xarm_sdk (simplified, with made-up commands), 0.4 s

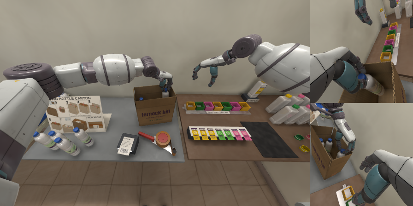R 692 -302 1163, 1 -1 -100, 77 63 0, 85, tips 21 5 153, 34 110 155, 9 111 155. L 741 -78 1060, 7 -7 -99, -67 73 -10, 18, tips 22 -39 153, 35 -76 154, 9 -79 155. Base. Head 0 46. Camera 134 0 1532, 70 0 -72, 0 -100 0
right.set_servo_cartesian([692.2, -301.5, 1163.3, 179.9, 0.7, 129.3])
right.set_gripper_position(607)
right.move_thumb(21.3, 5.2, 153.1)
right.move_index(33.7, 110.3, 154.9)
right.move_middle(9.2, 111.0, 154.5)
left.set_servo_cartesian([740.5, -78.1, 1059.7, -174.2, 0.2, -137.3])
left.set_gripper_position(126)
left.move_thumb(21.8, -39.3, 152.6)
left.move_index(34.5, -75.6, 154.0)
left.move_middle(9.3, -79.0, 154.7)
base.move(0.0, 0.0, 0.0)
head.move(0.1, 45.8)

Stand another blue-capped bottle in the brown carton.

right.set_servo_cartesian([691.8, -301.3, 1163.0, 179.9, 0.7, 129.3])
right.set_gripper_position(610)
right.move_thumb(20.7, 5.1, 153.0)
right.move_index(33.7, 110.1, 154.9)
right.move_middle(8.7, 111.5, 154.8)
left.set_servo_cartesian([739.5, -77.5, 995.1, -174.0, 0.2, -137.2])
left.set_gripper_position(22)
left.move_thumb(23.5, -67.3, 142.3)
left.move_index(31.6, -62.8, 149.5)
left.move_middle(7.8, -64.0, 148.1)
head.move(0.2, 45.9)
